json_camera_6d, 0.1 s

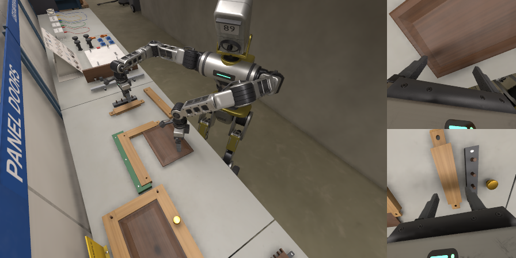R -419 -199 1193, -1 68 73, -59 -59 54, 63. L -66 61 999, -1 68 73, 11 -73 68, 110. Base. Camera 825, 1 -68 -73
{"right": {"position": [-0.419, -0.199, 1.193], "rotation": [-0.804, 0.430, -0.410, -0.594, -0.595, 0.542], "gripper": 0.063}, "left": {"position": [-0.066, 0.061, 0.999], "rotation": [-0.994, -0.088, 0.062, 0.107, -0.727, 0.678], "gripper": 0.110}, "base": [0.000, 0.000, 0.000]}

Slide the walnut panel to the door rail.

{"right": {"position": [-0.419, -0.199, 1.193], "rotation": [-0.804, 0.429, -0.411, -0.594, -0.594, 0.542], "gripper": 0.063}, "left": {"position": [-0.063, 0.036, 1.023], "rotation": [-0.984, 0.122, -0.133, -0.180, -0.721, 0.669], "gripper": 0.110}, "base": [0.000, 0.000, 0.000]}
